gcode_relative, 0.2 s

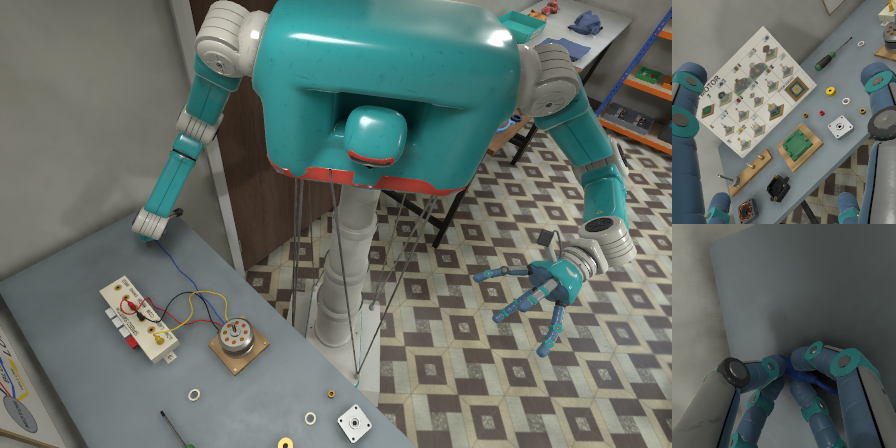R -2 -627 18, -48 -48 -74, 87 -11 -49, 10, tips 0 -8 123, 16 0 123, 0 16 123, -9 0 124. L 348 257 377, 54 -75 -37, -77 -63 15, 126, tips 0 73 123, 73 0 123, 0 -73 123, -73 0 123. Base. Camera 650 -57 896, -66 1 -76, -9 99 8

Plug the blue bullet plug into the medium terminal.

T1 G91 G1 X0.0 Y0.0 Z0.0 A0.0 B0.0 C0.0 S0.0
T1 M100 (thumb) 0.0 4.2 -2.8
T1 M100 (index) -10.1 0.0 -4.1
T1 M100 (middle) 0.0 -9.5 -3.9
T1 M100 (ring) 7.2 0.0 -4.5
